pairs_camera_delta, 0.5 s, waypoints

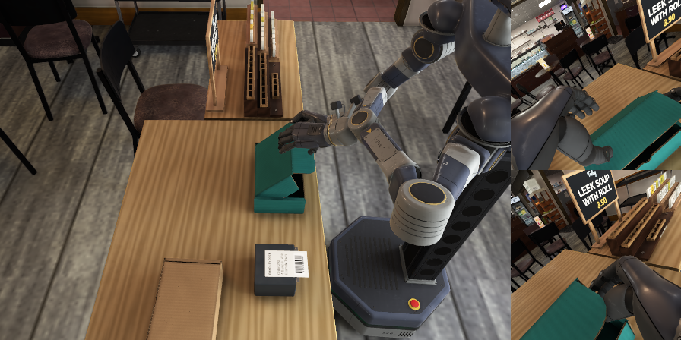R 109 -119 1305, -81 56 18, -36 -71 60, 0, tips 16 39 124, 22 53 125, 3 51 124, -12 46 119, -28 51 110. L 122 -68 1130, -20 42 89, 93 35 4, 62, tips 15 -8 124, 21 -85 125, 4 -85 126, -12 -85 122, -28 -88 109. Base. Camera 1843, 0 -65 -76

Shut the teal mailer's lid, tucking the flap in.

R: position x=+0 y=+3 z=+3 rotation rx=+0.0 ry=+0.2 rz=-0.9 grip=+1 thumb thumb_x=-4 thumb_y=+35 thumb_z=-19 index index_x=-3 index_y=-24 index_z=-13 middle middle_x=+1 middle_y=-6 middle_z=-3 ring ring_x=+1 ring_y=-3 ring_z=-2 little little_x=+0 little_y=+1 little_z=+0 | L: position x=-13 y=-26 z=+28 rotation rx=-0.9 ry=+5.1 rz=+6.2 grip=+1 thumb thumb_x=+0 thumb_y=+1 thumb_z=+0 index index_x=+0 index_y=+0 index_z=+0 middle middle_x=+0 middle_y=-1 middle_z=+0 ring ring_x=+0 ring_y=+0 ring_z=+0 | base forward=+0 left=+0 turn_left=+0.0
